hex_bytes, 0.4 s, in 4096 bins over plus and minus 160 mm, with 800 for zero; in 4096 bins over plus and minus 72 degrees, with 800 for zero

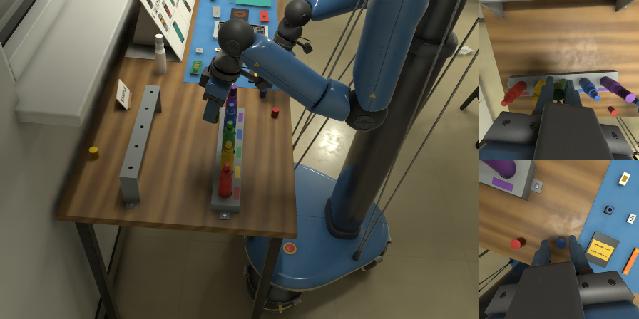R 145 826 1082, -30 94 -16, -47 0 88, 34. L -11 713 793, -20 98 5, 27 1 96, 21. Base. Camera 891, 6 74 67, 100 -8 0

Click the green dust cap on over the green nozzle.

800800800800800800A2568C91E7687F87E7827FFF800800800
